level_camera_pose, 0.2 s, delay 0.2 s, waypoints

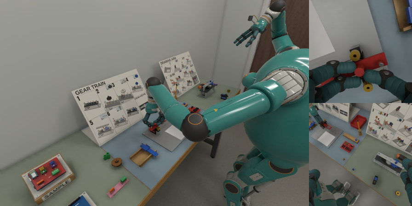R 524 184 996, -63 78 -4, 6 9 99, 126, tips 0 -75 146, 12 74 147, -12 74 147. L -8 529 663, 1 100 0, -90 0 -43, 6, tips 0 13 130, 12 -14 131, -12 -6 130. Base. Camera 589, -1 51 86, 100 2 0
R631546499437578496506509599126t500500500i500500500m500500500 L498632416501600500410500457006t500500500i500500500m500500500 B500500500

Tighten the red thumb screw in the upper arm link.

R631546499437578496506510599126 L499632416501600499403501525000t500490495i500510496m500505496
